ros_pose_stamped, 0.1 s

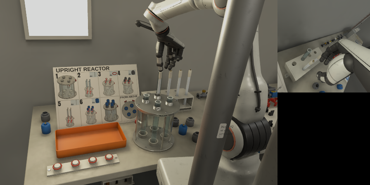R 653 60 285, -1 0 -100, 61 -79 -1, 37, tips 21 37 176, 34 96 178, 9 96 178, -14 57 93, -30 56 85. Base. Camera -405 374 642, 89 -16 -42, -15 -99 7
pose: {position: {x: 0.6526, y: 0.0598, z: 0.2852}, orientation: {x: -0.946, y: -0.323, z: 0.005, w: 0.003}}
gripper: {position: 0.0369}
thumb: {thumb_x: 0.0211, thumb_y: 0.0374, thumb_z: 0.1763}
index: {index_x: 0.0339, index_y: 0.0957, index_z: 0.1779}
middle: {middle_x: 0.0091, middle_y: 0.0955, middle_z: 0.1779}
ring: {ring_x: -0.0138, ring_y: 0.0573, ring_z: 0.0933}
little: {little_x: -0.0301, little_y: 0.0557, little_z: 0.0847}
base: {forward: 0.0000, left: 0.0000, turn_left: 0.000}

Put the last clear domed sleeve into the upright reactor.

pose: {position: {x: 0.7020, y: 0.0541, z: 0.2915}, orientation: {x: -0.946, y: -0.323, z: -0.002, w: -0.001}}
gripper: {position: 0.0371}
thumb: {thumb_x: 0.0212, thumb_y: 0.0371, thumb_z: 0.1771}
index: {index_x: 0.0339, index_y: 0.0960, index_z: 0.1786}
middle: {middle_x: 0.0092, middle_y: 0.0954, middle_z: 0.1780}
ring: {ring_x: -0.0139, ring_y: 0.0572, ring_z: 0.0928}
little: {little_x: -0.0301, little_y: 0.0556, little_z: 0.0844}
